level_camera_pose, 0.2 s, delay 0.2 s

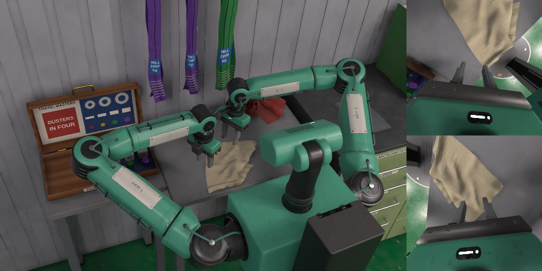R 132 1191 1198, -7 99 -8, -77 0 64, 40. L 40 1187 1083, 7 100 6, 76 -1 -65, 40. Base. Camera 1282, 2 70 71, 100 -3 0
R533798550493599492423500564040 L510797521507600506576499435040 B500500500

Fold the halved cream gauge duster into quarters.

R530798560500600498409501541040 L512797521503600505590499457040
